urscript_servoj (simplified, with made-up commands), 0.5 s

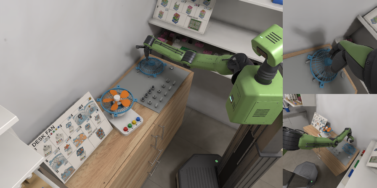R joints 44 44 47 -82 59, 519 -646 960, -3 5 -100, 4 -100 -5, 34, tips 15 22 125, 24 71 125, 6 71 126, -10 40 66. Torso joints 756. Base. Camera 545 692 2041, 1 -67 -74, -100 -2 1
servoj([0.7680, 0.7593, 0.8209, -1.4307, 1.0248])
rq_move(164)
set_thumb([0.015, 0.022, 0.125])
set_index([0.024, 0.071, 0.125])
set_middle([0.006, 0.071, 0.126])
set_ring([-0.010, 0.040, 0.066])
set_torso([0.756])
set_base([0.000, 0.000, 0.0000])

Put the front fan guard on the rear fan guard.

servoj([0.7202, 0.8136, 0.6441, -1.2500, 1.1458])
rq_move(163)
set_index([0.023, 0.071, 0.125])
set_middle([0.006, 0.072, 0.126])
set_base([0.000, 0.000, -0.0001])
